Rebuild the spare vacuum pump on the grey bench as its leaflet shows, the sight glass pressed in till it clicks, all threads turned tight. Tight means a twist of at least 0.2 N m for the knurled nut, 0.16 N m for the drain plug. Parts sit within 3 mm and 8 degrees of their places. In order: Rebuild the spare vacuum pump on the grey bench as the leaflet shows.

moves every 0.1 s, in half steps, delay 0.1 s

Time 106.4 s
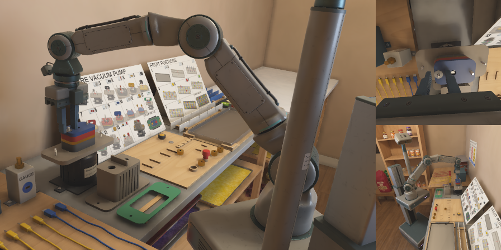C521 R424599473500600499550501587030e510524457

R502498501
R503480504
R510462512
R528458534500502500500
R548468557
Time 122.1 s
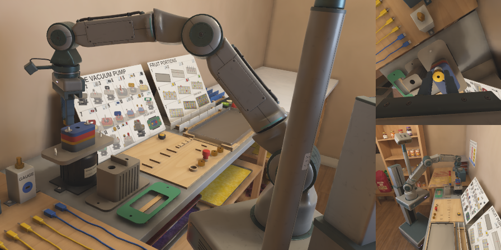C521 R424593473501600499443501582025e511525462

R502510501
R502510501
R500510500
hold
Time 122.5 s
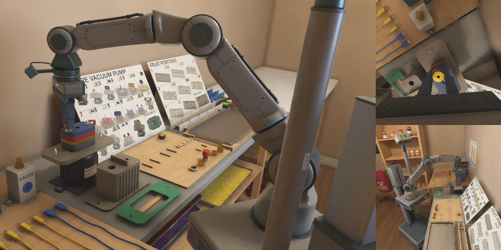C521 R424596473500600499443501582025e511525462

hold
R500502500500544500500
R500502500500588500500
R500500500500610500500
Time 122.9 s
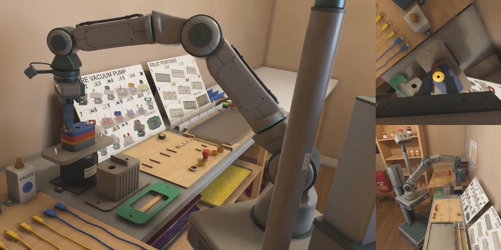C521 R424596473500600499469501595025e510525461

R502500501500612500500
R502500501500612500500
R502500501500612500500
R502500501500612500500
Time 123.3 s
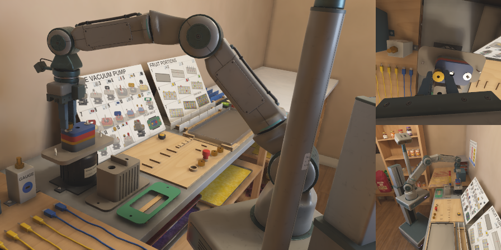C521 R424596473500600499538501592025e510524457

R502500501500610500500
R502500501500610500500
R503500499500612500500
R503500499500612500500
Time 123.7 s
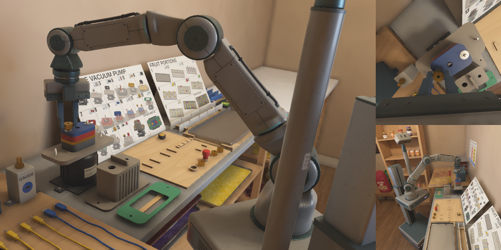C521 R424596473500600500596500528025e509524451

R501500498500612500500
R501500498500612500500
R501500498500612500500
R501500498500610500500
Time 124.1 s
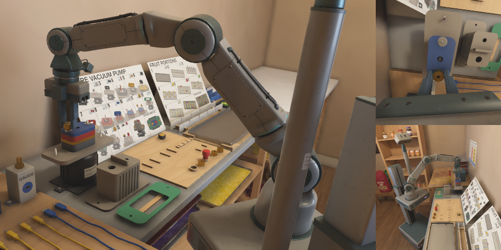C521 R424596473500600500586500450025e507524447

R501500498500610500500
R501500498500612500500
R501500498500604500500
R500500500500566500500
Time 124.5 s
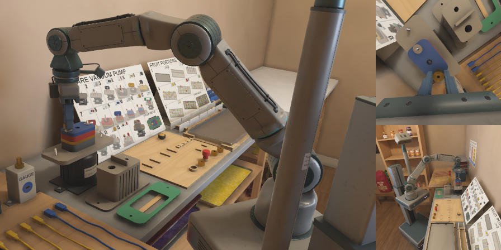C521 R424596473501600500534500406025e506525444

R500498500500526500500
hold
hold
R500500500500500500510
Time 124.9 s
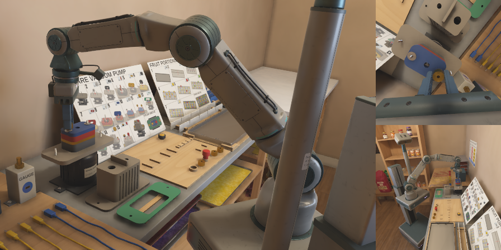C521 R424596473501600500515500401025e506525442

R500500500500500500507
hold
hold
R502498501500492500500
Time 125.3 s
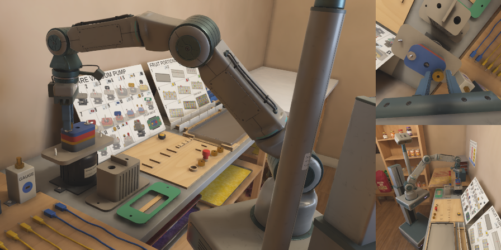C521 R424596473501600500515500401032e506525442

R502498501500454500500
R500500500500414500500
R500500500500390500500
R500500500500386500500
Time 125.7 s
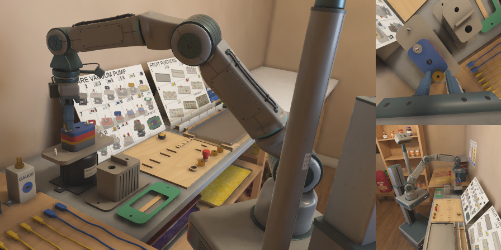C521 R424596473501600500562500421032e507524445

R502500501500386500500
R500500500500386500500
R500500500500386500500
R500498500500386500500
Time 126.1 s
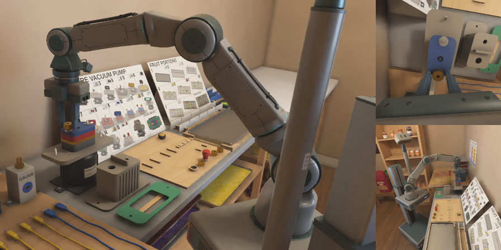C521 R424596473500600500600500491032e508524449

R500500500498386499500
R500500500498386499500
R500500500500386500500
R500498500500384500500
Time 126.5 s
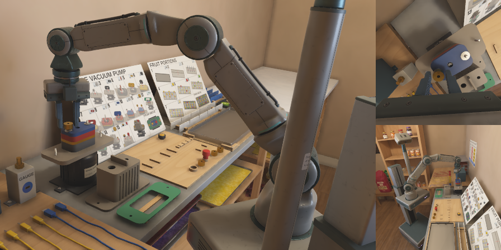C521 R424596473500600499574500567032e509524454

R500500500500384500500
R500502500500386500500
R502500501500386500500
R502498501500386500500
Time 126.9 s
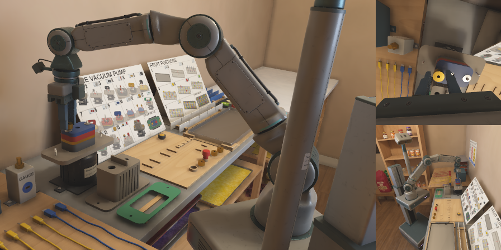C521 R424596473500600499501501600032e510525459

R500500500500386500500
R500500500500386500500
R501500498500386500500
R500500500500386500500
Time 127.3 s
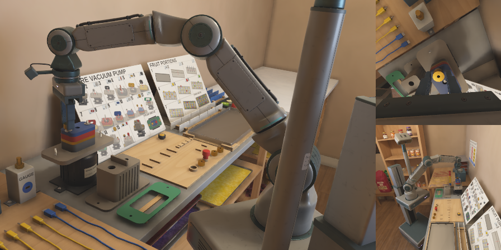C521 R424596473501600499435501576032e511526463

R500500500500386500500
R500500500500386500500
R502500501500386500500
R502500501500386500500
